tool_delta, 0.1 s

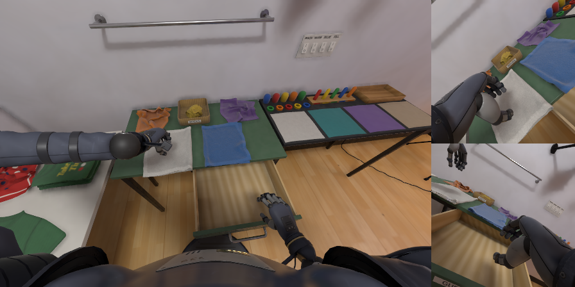R 175 579 143, -25 84 49, -12 -53 84, 42, tips 15 18 124, 21 75 125, 4 76 125, -13 76 122, -27 78 109. L -207 482 359, 6 99 14, -7 14 -99, 42, tips 15 -18 124, 21 -75 125, 4 -76 125, -12 -76 121, -28 -78 109. Base. Head 0 52. Camera 1457, 0 79 62, 100 0 0

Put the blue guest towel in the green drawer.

R494531510509499501499t500500500l500500500 L514488510499501497501t500500500i500501500m500500500r500500500l500500500 B500500500 E501500
